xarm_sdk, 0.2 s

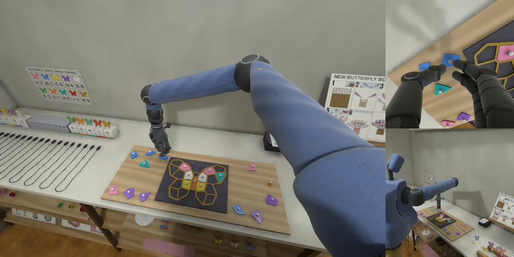R 866 -62 74, 1 0 -100, -89 -45 -1, 13, tips 0 -19 177, 15 17 178, -15 17 178. Head -17 38. Camera 141 -30 796, 75 -23 -62, -29 -96 0
arm.set_servo_cartesian([865.8, -62.0, 73.6, -179.6, -0.3, -63.1])
arm.set_gripper_position(71)
arm.move_thumb(0.0, -18.6, 176.6)
arm.move_index(15.2, 16.8, 178.2)
arm.move_middle(-15.2, 16.5, 178.2)
head.move(-17.1, 38.3)

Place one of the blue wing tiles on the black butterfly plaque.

arm.set_servo_cartesian([865.2, -61.5, 69.2, -179.6, -0.3, -63.1])
arm.set_gripper_position(72)
arm.move_thumb(0.0, -19.3, 176.9)
arm.move_index(15.2, 17.2, 178.2)
arm.move_middle(-15.2, 16.4, 178.3)
